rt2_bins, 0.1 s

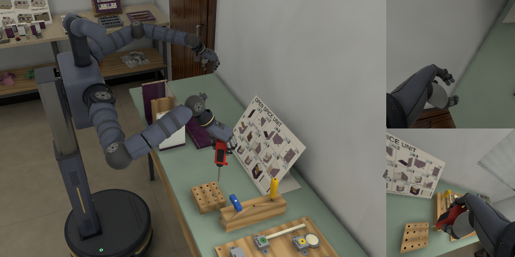R 450 -569 1188, 0 -1 -100, 86 -52 0, 35, tips 16 21 124, 21 72 125, 4 71 125, -12 71 121, -28 67 110. L 725 128 1117, 10 32 -94, -95 31 1, 35, tips 15 -22 124, 24 -72 126, 7 -71 125, -10 -40 67, -22 -39 60. Base. Camera -46 -1445 2086, 31 72 -63, 92 -39 1

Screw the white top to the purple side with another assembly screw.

0 123 134 120 128 128 142 200 128 128 128 128 128 128 128 128 128 128 128 128 128 128 128 128 128 128 128 128 128 163 128 128 128 128 128 128 128 128 128 128 128 128 128 128 128 128 128 128
